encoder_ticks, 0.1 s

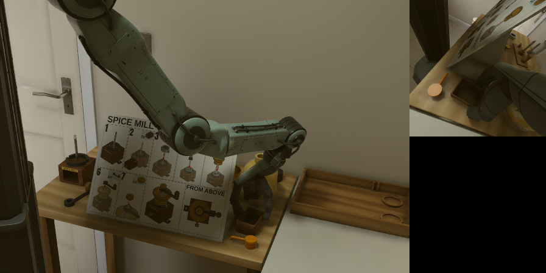R joints -18 27 55 15 -103 -117, 515 162 33, 6 -30 -95, -75 61 -24, 57, tips 20 17 149, 30 93 150, 8 94 150, -14 48 80. Torso joints 837. Base. Camera 75 -983 848, 22 88 -43, 97 -24 2
1844,2359,2678,2215,873,717,57,20,17,149,30,93,150,8,94,150,-14,48,80,837,0,0,2048

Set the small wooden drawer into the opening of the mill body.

1845,2358,2679,2215,873,716,41,20,16,149,30,92,150,9,93,150,-13,48,81,837,0,0,2048
